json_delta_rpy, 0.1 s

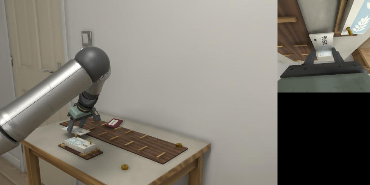R 546 276 45, -3 54 -84, -100 -5 0, 55. Base. Camera -134 -690 466, 74 64 -22, 65 -76 -1

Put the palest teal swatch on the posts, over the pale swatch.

{"arm": {"position": {"x": -6.8, "y": -11.6, "z": 10.7}, "rotation": {"roll": 0.0, "pitch": 0.0, "yaw": -0.5}, "grip": 0.41}}
